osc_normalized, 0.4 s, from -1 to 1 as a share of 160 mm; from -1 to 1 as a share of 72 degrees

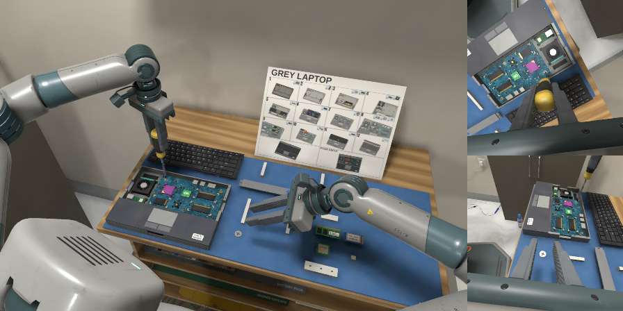R 467 -183 940, 15 78 -61, 98 -19 -1, 32. L 654 98 996, 0 0 -100, 56 83 0, 29. Base. Camera -56 -180 1696, 69 6 -72, 8 -100 0

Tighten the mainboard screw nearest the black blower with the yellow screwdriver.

[0.000, 0.000, 0.000, 0.000, 0.000, 0.000, 0.50, 0.006, 0.011, 0.018, 0.000, 0.001, 0.532, 0.69, 0.000, 0.000, 0.000]
